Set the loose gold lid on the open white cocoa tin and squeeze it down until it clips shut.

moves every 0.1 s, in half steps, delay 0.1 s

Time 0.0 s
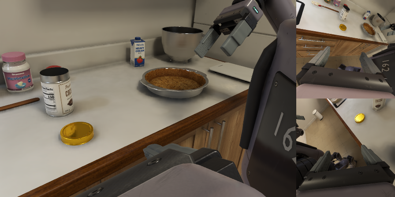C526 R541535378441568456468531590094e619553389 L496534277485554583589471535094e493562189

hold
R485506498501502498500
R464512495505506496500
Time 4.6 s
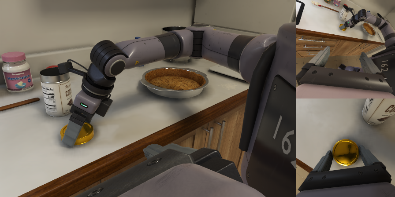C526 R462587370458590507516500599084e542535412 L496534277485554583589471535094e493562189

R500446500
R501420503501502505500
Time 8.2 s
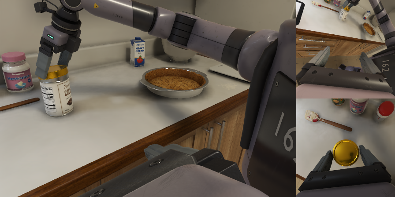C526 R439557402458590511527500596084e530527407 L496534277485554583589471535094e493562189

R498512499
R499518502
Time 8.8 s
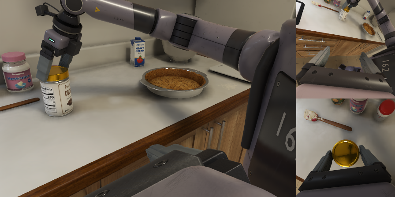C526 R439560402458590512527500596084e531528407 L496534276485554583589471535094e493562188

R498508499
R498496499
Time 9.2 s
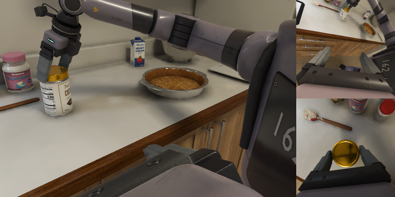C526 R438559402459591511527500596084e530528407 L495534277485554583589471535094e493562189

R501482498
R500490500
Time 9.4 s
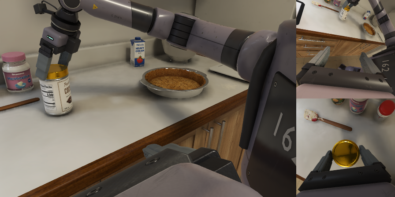C526 R439558402459591511527500596084e530528406 L495534277485554583589471535094e493562189

hold
R500496500
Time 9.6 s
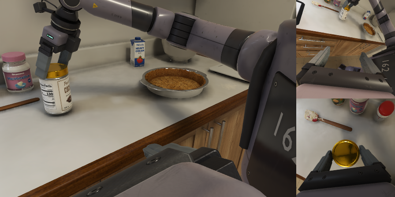C526 R438557402459591511527500596084e530528406 L495534277485554583589471535094e493562189

hold
hold
R500512500
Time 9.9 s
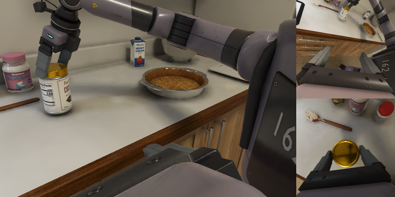C526 R438557402459590511527500596084e530527406 L495534277485554583589471535094e493562189

R500522500500500500511
R503518499
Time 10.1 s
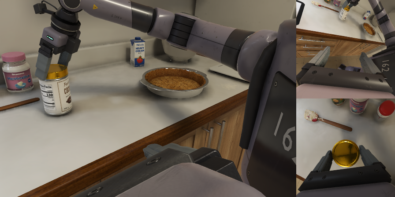C526 R438559402459590511527500596084e530528406 L495534277485554583589471535094e493562189

R501504498
hold
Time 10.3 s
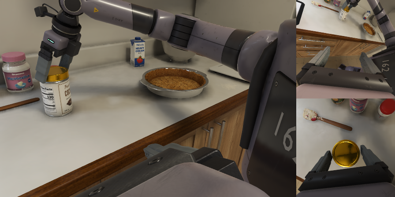C526 R439560402459590511527500596094e530528407 L496534277485554583589471535094e493562189

R500498500
R503480499
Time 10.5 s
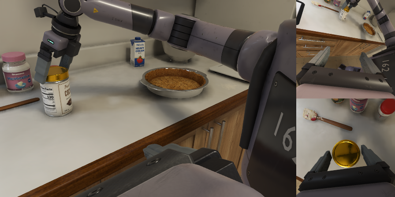C526 R438560402459590511527500596094e530529407 L495534277485554583589471535094e493562189

R505460499
R514442496
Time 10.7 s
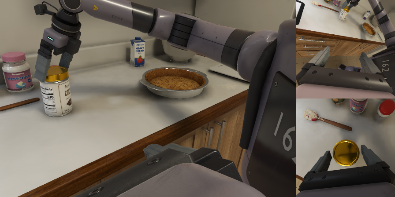C526 R439556402459590511527500596094e530527406 L495534277485554583589471535094e493562189

R523434493
R534438490
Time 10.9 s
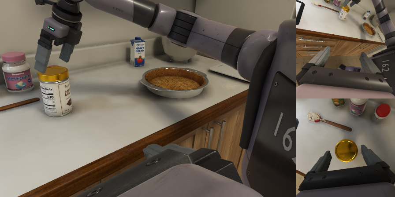C526 R441549401459590511527500596094e531525407 L495534277485554583589471535094e493562189

R539448488
R540460491
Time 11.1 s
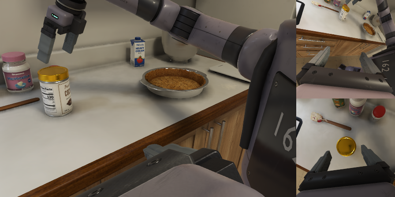C526 R446543400459590512527500596094e533523408 L496534277485554583589471535094e493562189

R536472491
R520486493
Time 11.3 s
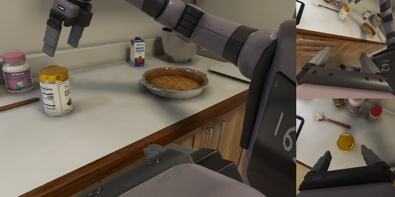C526 R449540399459590512527500596094e534523408 L496534277485554583589471535094e493562189

R506496497
hold
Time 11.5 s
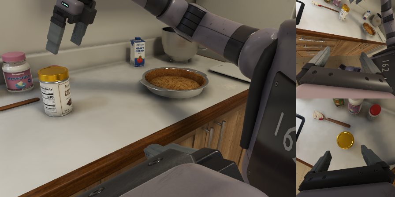C526 R451539398459590512527500596094e535523409 L496534277485554583589471535094e493562189

hold
hold
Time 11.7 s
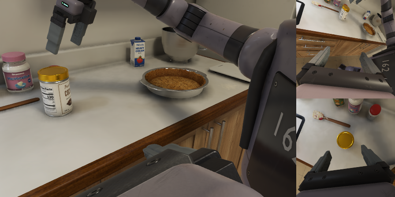C526 R451539399459590512527500596094e535523409 L496534277485554583589471535094e493562189

hold
hold
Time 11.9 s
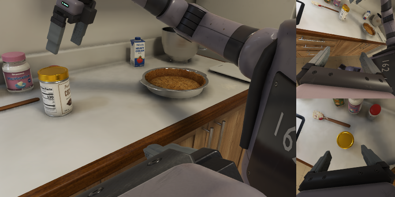C526 R451539399459590511527500596094e535523409 L496534277485554583589471535094e493562189

hold
hold
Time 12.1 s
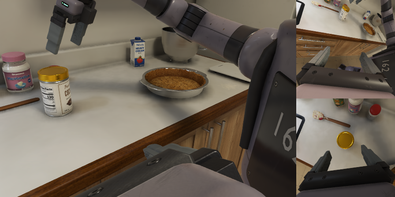C526 R451539399459590511527500596094e535523409 L496534277485554583589471535094e493562189

hold
hold
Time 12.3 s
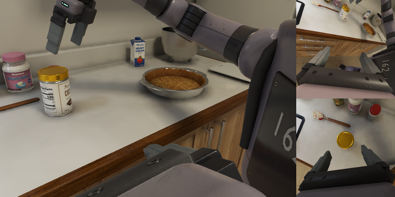C526 R451539399459590511527500596094e535523409 L496534277485554583589471535094e493562189

done
